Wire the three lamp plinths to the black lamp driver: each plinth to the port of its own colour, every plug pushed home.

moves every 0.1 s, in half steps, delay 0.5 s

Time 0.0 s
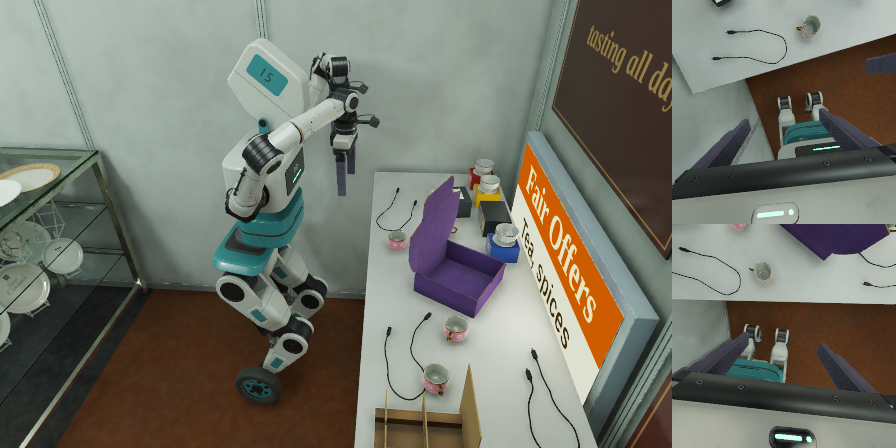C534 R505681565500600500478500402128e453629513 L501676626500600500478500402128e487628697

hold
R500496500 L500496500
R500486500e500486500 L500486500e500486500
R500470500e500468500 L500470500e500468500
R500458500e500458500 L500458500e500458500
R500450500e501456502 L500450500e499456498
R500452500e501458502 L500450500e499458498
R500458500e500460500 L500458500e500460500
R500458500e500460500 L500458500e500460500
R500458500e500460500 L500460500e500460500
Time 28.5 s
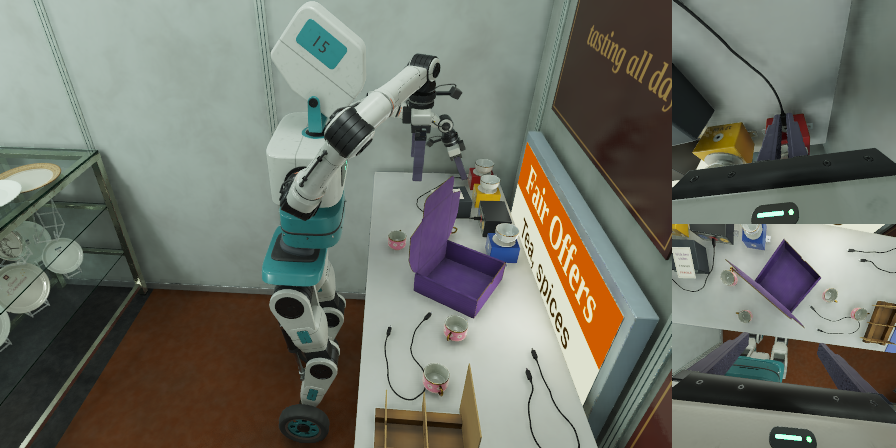C534 R553651531500600500490500400128e507598473 L633748688540591496510500599010e534664689

L546500496501498487500
L548500495500500485500
hold
hold
L534500495500498492500
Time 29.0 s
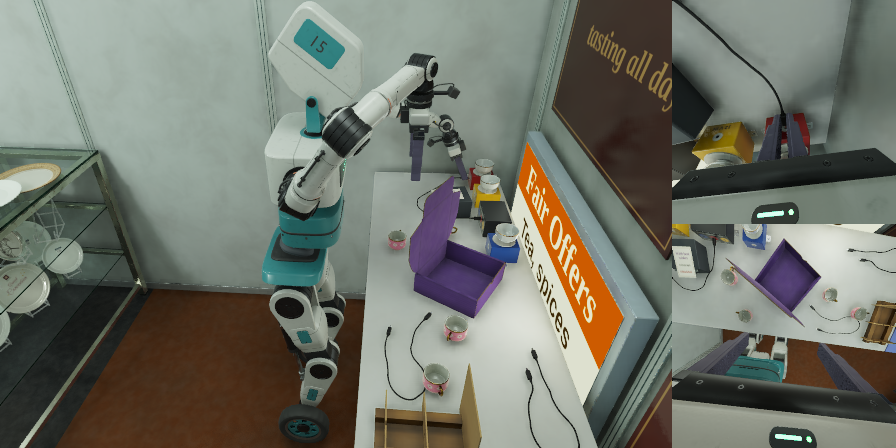C534 R552650531500600500490500400128e507598473 L634748688540591495511501599010e536665687

L518500497501498496500e500488500
L499500498501498498500
L487500499499500498500
L479500499
L473500501
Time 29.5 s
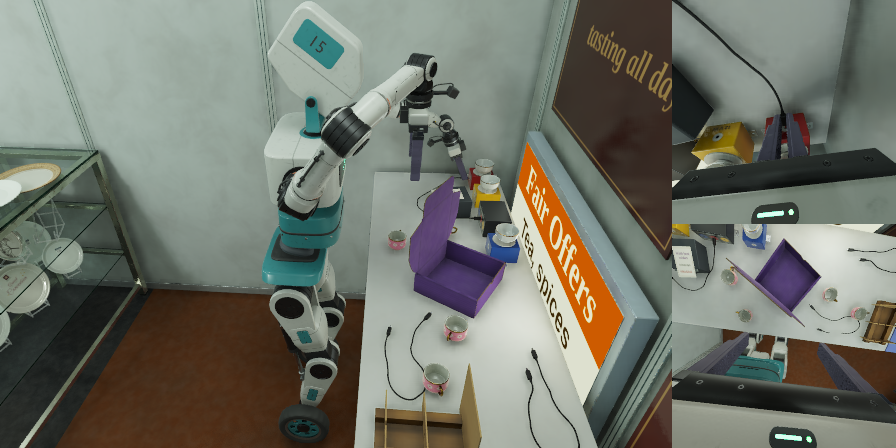C534 R551650531500600500490500400128e507598473 L634748689540591495511500599010e536665687

L484498502
hold
hold
L501500498
hold
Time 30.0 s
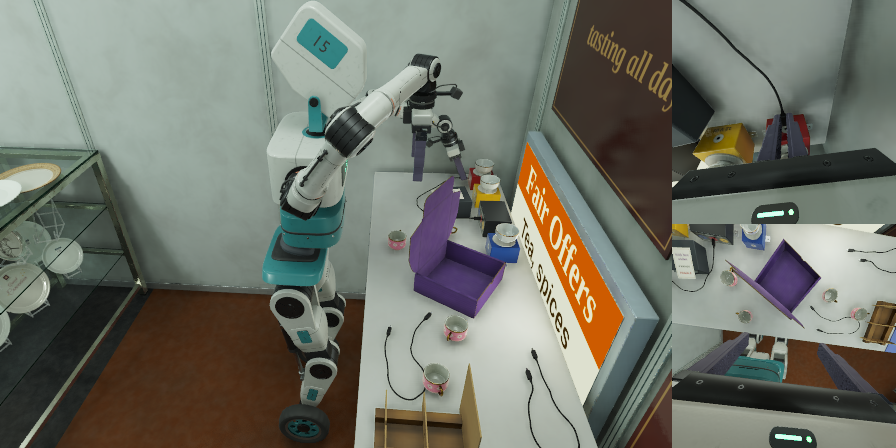C534 R553651531500600500490500401128e507598473 L632748688541591496510500599010e534662690

hold
hold
L508498498
L514496496
L514496498
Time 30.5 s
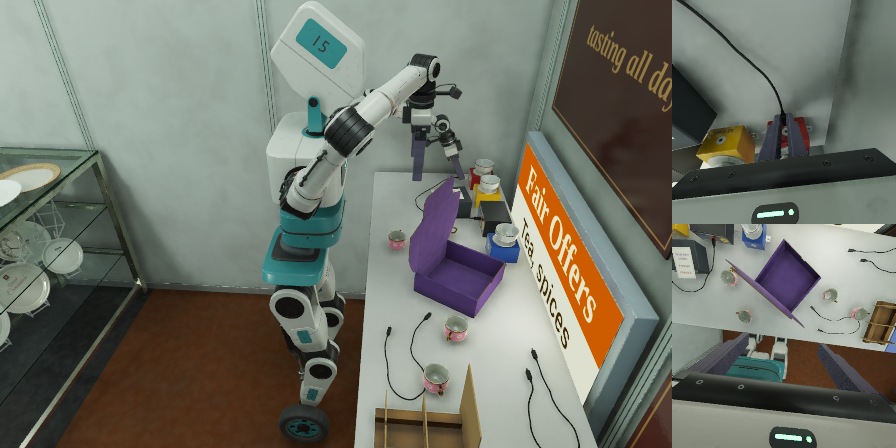C534 R553650531500600500490500400128e507598473 L630748689541591496510500599010e532662691

L513498501
L514500498
L514502498
L518500497501498496500
L518498497
L518496497
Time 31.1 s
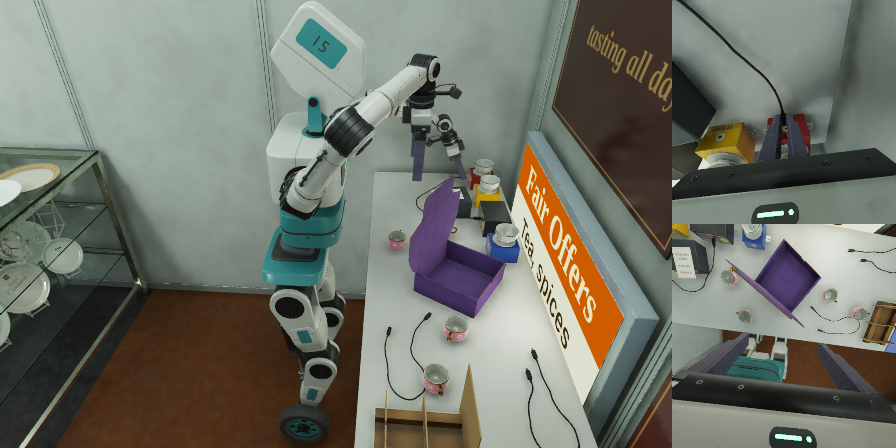C534 R553651531500600500490500400128e507598473 L632747688541591496510500599010e534662689

hold
hold
L524498498500500492500
L532498495499500490500
L536498494499500488500
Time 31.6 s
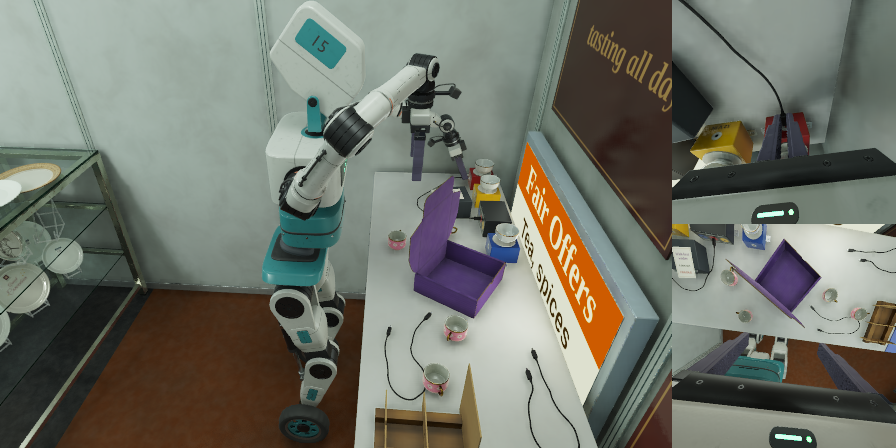C534 R552650531500600500490500400128e507598473 L634748688540592497509500600010e536663688

L542498495498500486500
L542498495
L544498494
hold
hold
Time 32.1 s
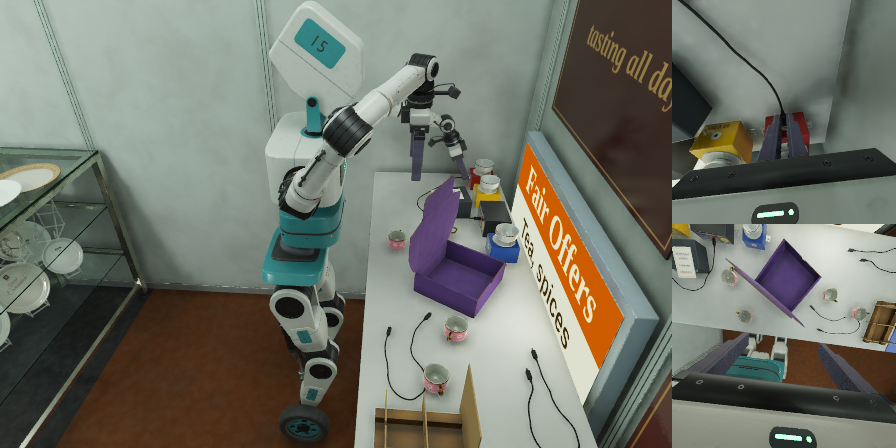C534 R552650531500600500490500400128e507598473 L634748688540592496509500600010e536663687

hold
hold
L522496496500500492500
L508496498501500498500
L501496498
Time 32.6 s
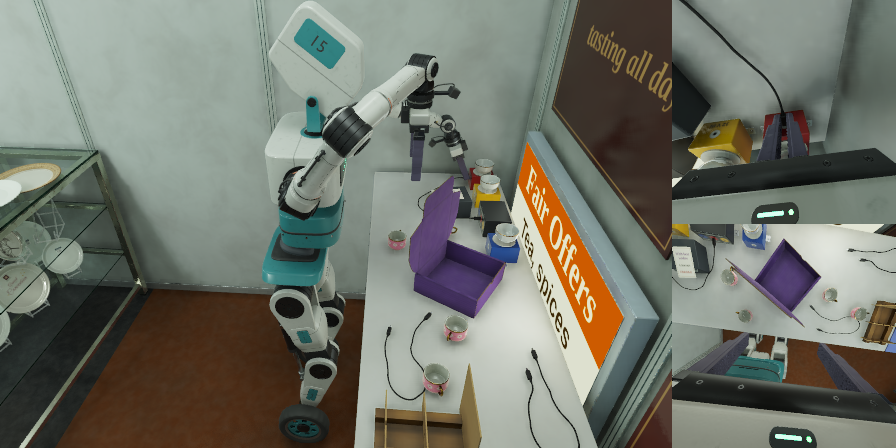C534 R552650531500600500490500400128e507598473 L635748688541591496510500600010e537664686

L499496496499500498510
hold
L503496497
hold
hold
L500500500
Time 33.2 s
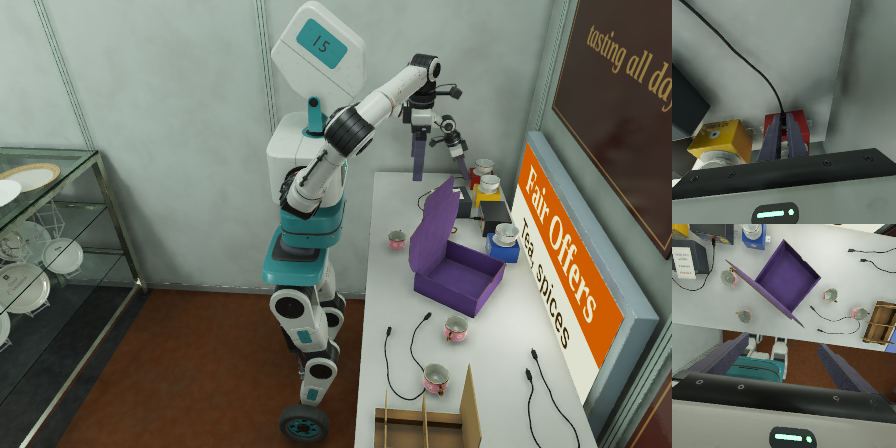C534 R553651531500600500490500401128e507598473 L635748688541591497510499600010e536663687

hold
hold
hold
L499482498
L498460492
L497434480500500506500
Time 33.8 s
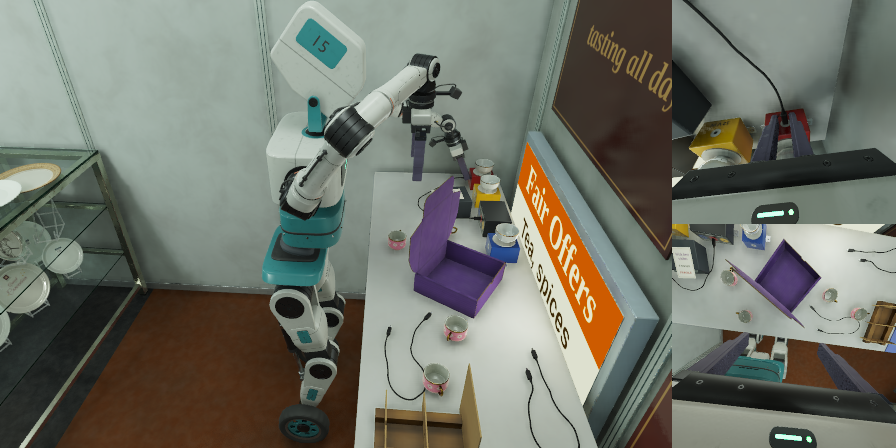C534 R553650531500600500490500400128e507598473 L636747688541591496510500600020e536663687

L493420467501500512500
L487426445502500514500
L482446428502500516488
L483472414500500516500
L484494403500500516500e534478466
L487504400503500518500
